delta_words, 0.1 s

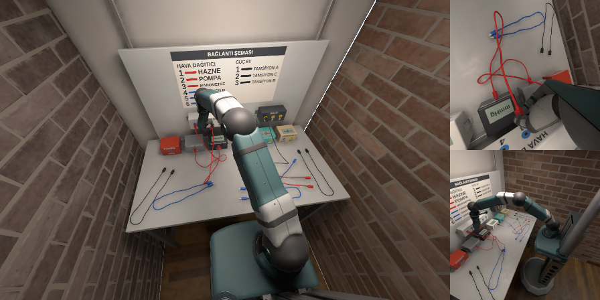R -85 604 685, 43 76 48, -71 62 -34, 2, tips 17 35 124, 16 59 126, 7 46 62. Base. Head -7 50. Camera 811, 0 77 64, 100 0 0

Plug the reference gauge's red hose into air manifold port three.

R left 1 away 9 tipnear 2 ccw 2 tipright 1 close 2t500511496i502487495m500500500
